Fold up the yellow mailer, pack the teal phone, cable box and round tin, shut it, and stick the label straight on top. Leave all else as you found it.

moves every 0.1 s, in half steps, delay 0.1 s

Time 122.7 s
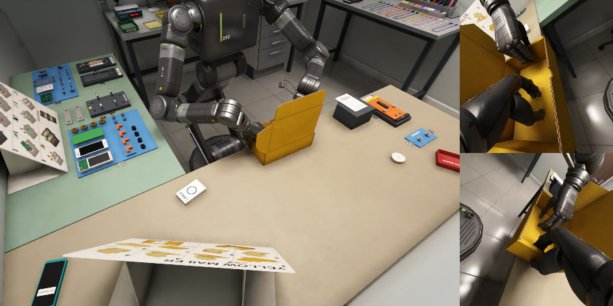C547 R521673424502600496590500543007t512534624i523556625m507555624r490543553l478542551e436647446 L552677442501600500567500575031t515475624i524431625m506428625r490460566l479461560e595632530

R496506505t500499500i501500499m500501500r499500500 Li500495500m500502500
R496492505t500498500i501502500m500502500r499500500 Lt500511500
R497470502t500498500i500503500m500502499r500500499 Li500494501
R499444498t500497500i500503500m500503499
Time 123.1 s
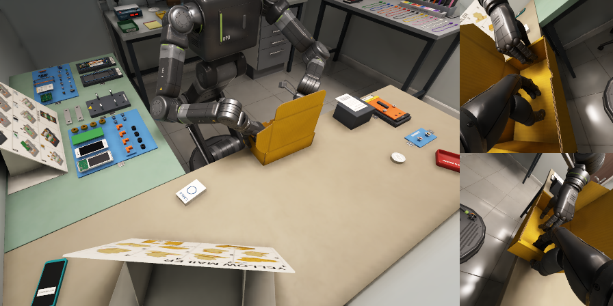C547 R520671425500600499590501543010t512532624i524557624m507557625r489543554l478542551e436647445 L552677441501600500567499574033t515477624i524429625m506429625r490460566l479461560e595632530

R493430490501504494500t501493500i500509501m500511500r500499502l501499503 Lt500509501m500500501
R479426476505512486500t502492500i500511501m499514500r500499505
R463438458506522475500t502494500m500509501r500498508l501498506e456498508 Lt500505501
R451458445509528466500t502497500r500499505e442510529 Lt500504501
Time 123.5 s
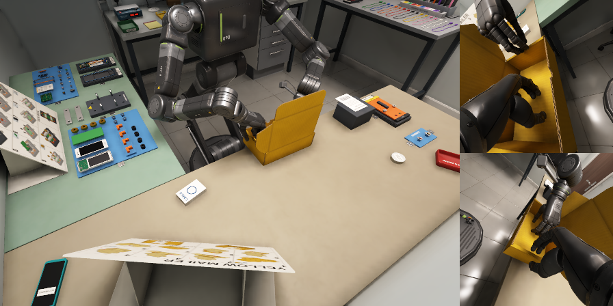C547 R518659423504600500592496540025t513526624i524565625m507567624r490542556l478541553e434644443 L552677442500600500567500574038t515482624i524429625m506429625r490460566l479461560e595633531

R443472435511532459500r501497504l500500503e435518544 Lt500502501i500495501
R441478432512534456500t501500500m500499500r500498504l500500502e445520549 Lt500501501
R447480437510532460500r500499503e461522547 Lt500500501
R455482447507528467500e476522541 Lt500499500
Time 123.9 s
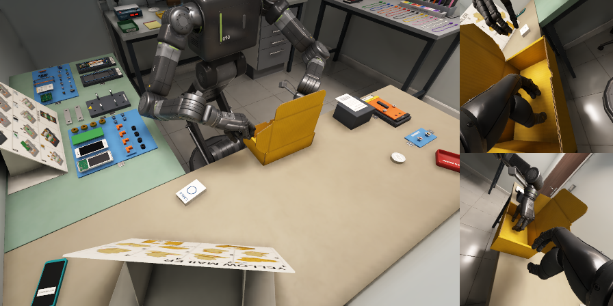C547 R507651410533594503593467517032t515523624i524569625m507570625r490539563l478540558e422647451 L552677442501600500567499574039t515482625i524429625m506428625r490460566l479461560e595632531

R468488461506520475500r500501501l501500501 Lt500499500
R487496480r500501501 Lt500498500
R501500494502504499500r500501501 Lt500497500
R504500499r500500501 Lm500502500
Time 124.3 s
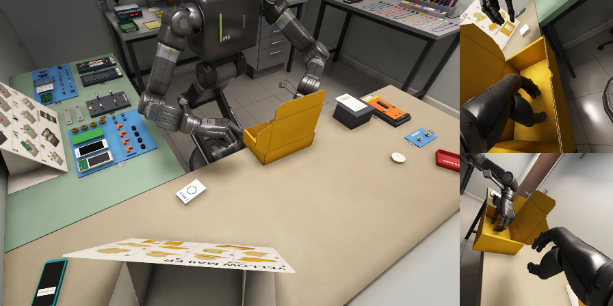C547 R500648402550586501586450502031t515523624i524569625m507570625r490540565l479539559e419650457 L552677442501600500567499574039t515482625i524428626m506428626r490460566l479461560e595632531

Rr500500501 Lt500496500
R511504484 Lt500495499
R523510460500504500500 Li500497501
R542514443500506500500i500501500 Lt500494499
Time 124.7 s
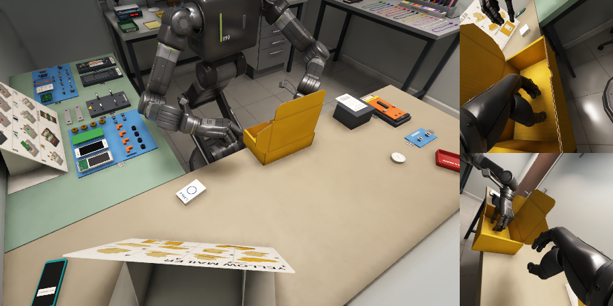C547 R501648400550587501587450501031t515523624i524569625m507570625r490540566l479539559e421649455 L552677442501600500567499574039t515481625i524427626m506428626r490460566l479461560e595633531

R567518442
R575514466498502501500 Li500497500
R570508503498502501500 Lt501495499
R544502532
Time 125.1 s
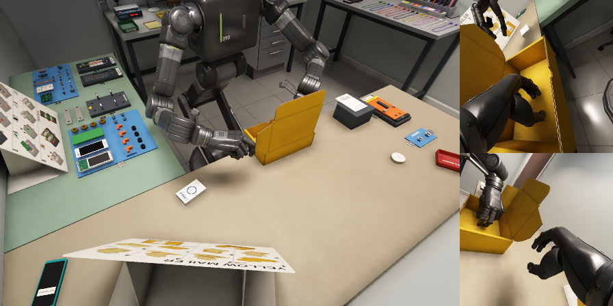C547 R512651391550587500587450499032t515523624i524570625m507570625r490540566l479539559e430648449 L552677442500600500567500574036t515479624i524428626m506428625r490460566l479461560e595633531

R512500546 Lm500502500
R490502553500504500500 Li500498501
R485502556500508500500
R492504559500514500500i500500501
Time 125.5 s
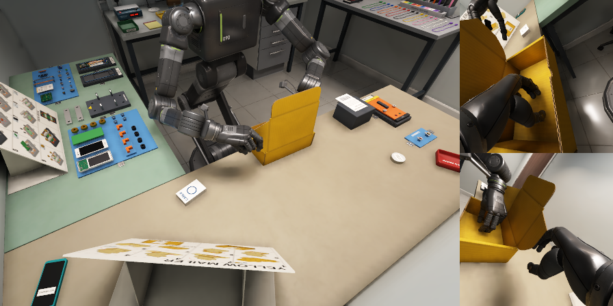C547 R516652399550587499587450498032t515523624i524570625m507570625r490540566l479539559e429651453 L552677442501600500567500574036t515479624i524428625m506428625r490460566l479461560e595633531

R507504562500522500500e481530564
R523502563500528500500e498534567
R536502558500530500500e515534564 Lt500497500
R547500545500528500500i501502500
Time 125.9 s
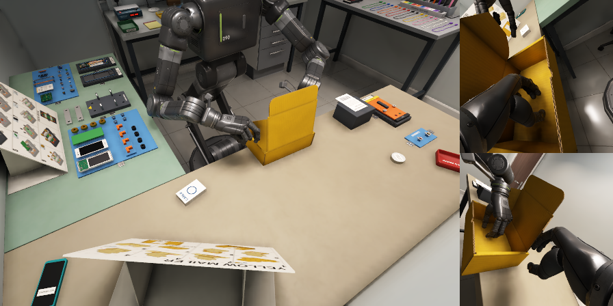C547 R516652411549587491585450485031t515523624i523568626m507570625r490540566l479539559e425657466 L552677442500600500567500574033t515477624i524429625m506429625r490460566l479461560e595633531

R553500533500524500500
R544500519500518500500i502502500
R528500507i502503500 Lt500499501
Ri500501500m500502501 Lt500500501i500498501
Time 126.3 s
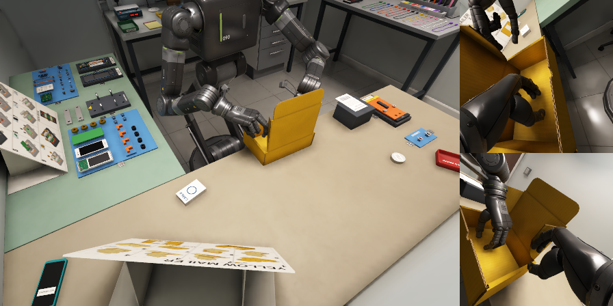C547 R525652418547587482581450469031t515523624i524570625m506568625r490540566l479539559e433663475 L552677442500600500567500575032t515475624i524428625m506429625r490460566l479461560e595633531

Ri499500500
Rm500503501 Lt500502501m500500501
Li500499501
Rm500503501 Lt500503500m500499500
R489500498 Lt500503500m500498500
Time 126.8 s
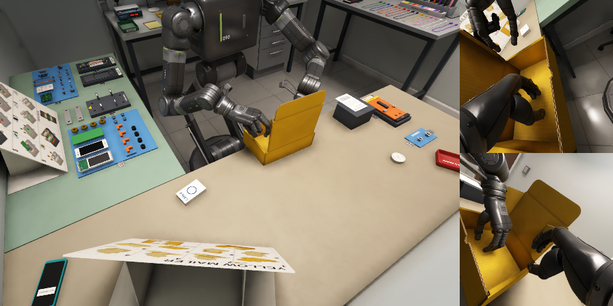C547 R525652418547587482581450469031t515523624i524570625m506569625r490540566l479539559e433663475 L552677442500600500567500575031t515475625i524428626m506430625r490460566l479461560e595632531

R463500498500494503500 Lt500503500
R451502502502482506500m501503500 Lt500503501m500498500
R456502511503466510500m500500499 Lt500504501
R464502519502456513500m500499499e453464451
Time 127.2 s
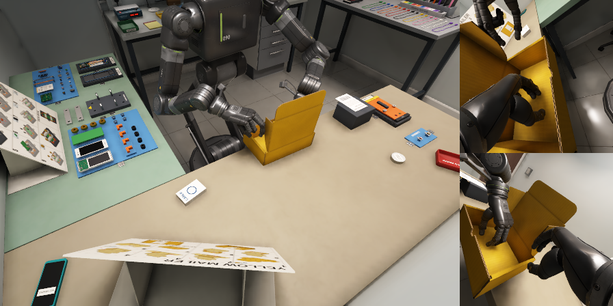C547 R519652419546587485583451474032t515523624i523570625m506572626r490540566l479539559e426661474 L552677442500600500567500575032t515476624i524428626m506429625r490460566l479461560e595633531

R471502522501452514500m500498500e469464449 Lt500505500
R486500521502454519500 L507514510m500501500
R504500519499456526500 L510490510
R525506516499462531500 L514454509502504499500t500501500
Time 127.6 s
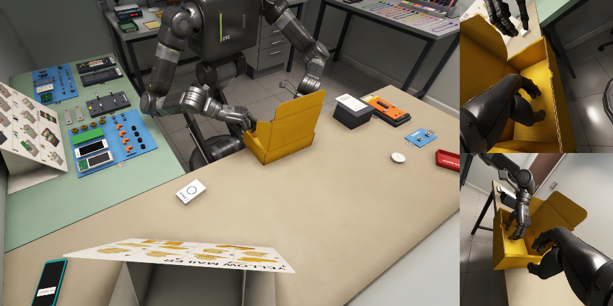C547 R512653424539592500592461502032t515523624i524570625m506570625r490540566l479539559e419653463 L552677442500600500567500575036t515479624i524428626m506428625r490460566l479461560e595632531

R541514514495470536500 L518414507497510502500t500499500i500502499
R539526508496480531500 L526398515492514506500t500498500
R525542504496490518500 L540408530490516510500
R511554502 L553438543490512513500
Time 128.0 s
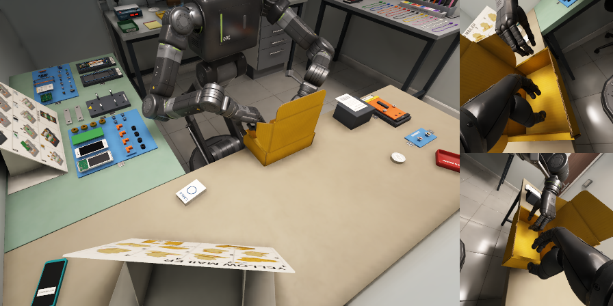C547 R519658426514599504596485525031t515523624i524570625m506570625r490540566l479539559e429647448 L557661444498600497572503569035t515479624i524428625m506429625r490460566l479461560e601626534

R503556500 L558472554490502513500
R500544500500500500500 L549510548492498509500
R500520500 L528540524
L512554506
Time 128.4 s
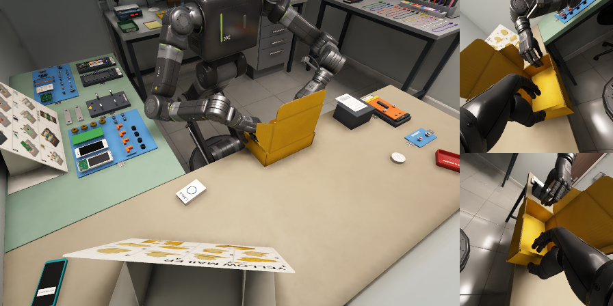C547 R519667426513599504596487526031t515523624i524570625m506570625r490540566l479539559e428649451 L567656453491599491573513567035t515478624i524428625m506429625r490460566l479461560e606626545

L503556498
L500544497500498500500e494510502
L500520500
hold
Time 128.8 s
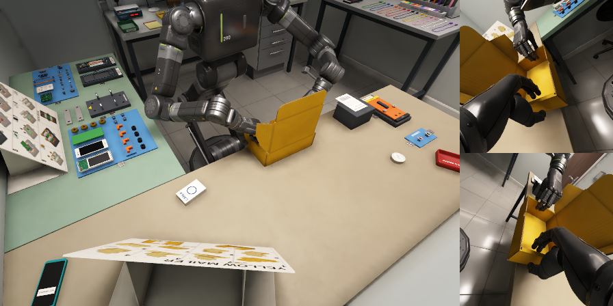C547 R519668425513599504596487526031t515523624i524570625m506570625r490540566l479539559e428649451 L568667453490599491573513567035t515478624i524428625m506429625r490460566l479461560e604630547

hold
hold
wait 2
R498496504 L499498506
hold
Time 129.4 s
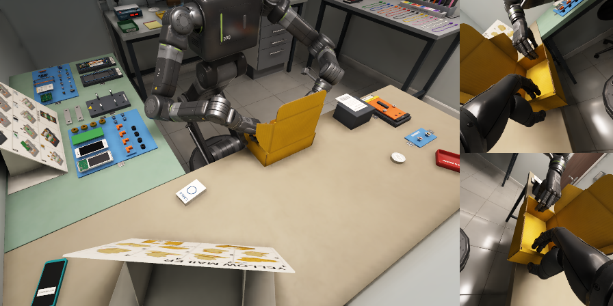C547 R519668426513599504596486526031t515523624i524570625m506570625r490540566l479539559e428649451 L568667453490599491572514568035t515478624i524428625m506429625r490460566l479461560e604630547

hold
L500498503
hold
Ri500499500m500499500
Rt500506500i500494500m500493500 Lt500494500i500506500m500506500
Rt500511500i500488500m500488500 Lt500489500i500512500m500512500
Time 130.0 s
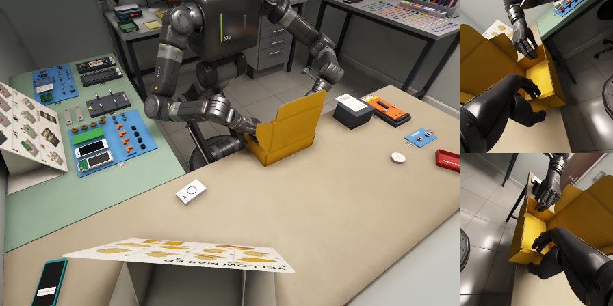C547 R519668426513599504596486526031t515524624i524569625m506569625r490540566l479539559e428649451 L568667453490599491572514568035t515478624i524428625m506429625r490460566l479461560e604630548

Rt500511500i500489500m500492500 Lt500489500i500512500m500512500
Rt500504500i500494500m500494500 Lt500499500i500501500m500501500
Rt500504500i500497500m500499500 Lt501490497i499504498m500504498r500499498l500500499
Rt501506498i499497499m500495498r500500499 Lt503475490i498512495m499512494r500500497l500500497
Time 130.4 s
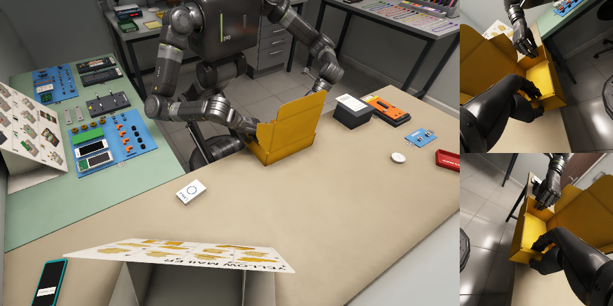C547 R519668426513599504596486526011t515533625i524558626m507560626r490540566l479539559e428649451 L568667453490599491572514568015t515468624i524438625m506439625r490460566l479461559e604630548

Rt502517494i498492497m499491496r500500497l500500498 Lt505463481i497520492m499519490l501500497
Rt503522491i498490496m499488494 Lt504466482m499519490r500500497
Rt502517493i499494497m499490495r500500497l501500497 Lt505468483r500500497l501499497
R500498503t502516494i499494498m499489495r500500497
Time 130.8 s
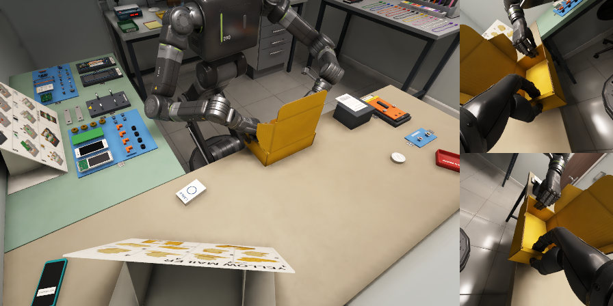C547 R519668426513599504596487526005t515536624i523554624m506558625r490540563l479539557e428649451 L569667453490599491573513568004t516462622i523444623m509441624r490460563l479461556e604630548

Rt502515495m499490496r500500497l501501498 Lt504470485i497513495m496517492r500500497l500500498
Rt503516495r500500497l500500498 Lt504473486i498512495m496516492r500500497l500500498
Rt503515495i500495498r500500497l500500498 Lt503475488i498510496m495514493l500500498
Rt503514495i500496498m500491496l500500498 L498498501t503479491i499508497m495512494r499499498l500499498
Rt502512496i500497499m500493497r500501498l500501498 Lt503481492i499507497m496511494r499499498
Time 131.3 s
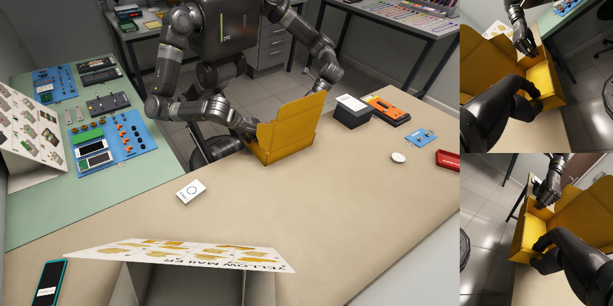C547 R519668426513599504596486526006t514535624i523554624m506558625r490540559l479540554e428649451 L568667453490599491573513567004t515462622i523444624m508441624r491460559l479460553e604630548

Rt502510497i500498499l500501498 Lt504483493i499506498m499511495l500499499
R503496498r500501499 L502496499t504484494i499505498m499510495r500499499l500499499
R507492490t502509497m500494497r499501499l500501499 L506492491
R514492479500498500500l500501499 L513492480500498500500r500498499
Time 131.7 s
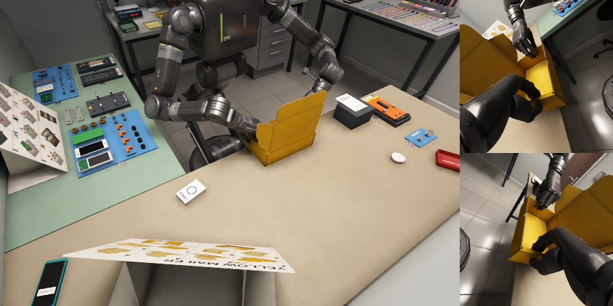C547 R519668425513599504596487526006t515535624i524554624m506558626r490541557l479541552e429649450 L569667453490599491573513567005t515463623i523444624m506441625r490459557l478459551e604630547

R521494469500496500500r500501499 L518494471500496500500t504482493i499506498
R525496461t502510497m499493497r500501499 L522496466500496500500t505479491i499508497m499513494
R529496455500496500500t502512496i499497499r500502499 L525496461500496500500t505478491i499509497
R531498454t502513496i499496499m499492497 L525498461500496500500
